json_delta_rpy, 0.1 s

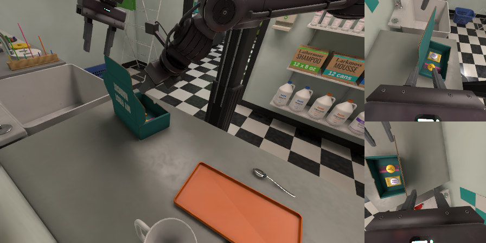R 641 -15 309, 34 0 -94, 94 0 34, 45. L 564 128 231, 13 -64 -75, -97 -23 3, 35. Base. Camera 817 527 475, -57 -54 -62, -74 67 9

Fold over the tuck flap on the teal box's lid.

{"right": {"position": {"x": 0.3, "y": 0.4, "z": -0.1}}, "left": {"position": {"x": 9.7, "y": 4.8, "z": -5.4}, "rotation": {"roll": -1.4, "pitch": -0.4, "yaw": -4.0}}}
